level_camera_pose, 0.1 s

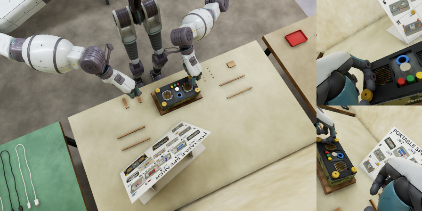R -153 992 395, 0 100 0, 85 0 -53, 15, tips 24 34 133, 26 83 135, 9 55 92. L 161 1112 522, 3 100 -1, -63 2 78, 2, tips 14 -41 133, 39 -72 135, 9 -55 90. Base. Camera 1185, -1 95 31, 100 1 0
R462748349500600500585500447015t500500500i500500500m500500500 L540778381503600499437502578002t500500500i500500500m500500500 B500500500

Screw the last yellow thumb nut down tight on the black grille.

R462748349500600500585500447014i501500500 L541778381502600499437502578003t494501499i502497500
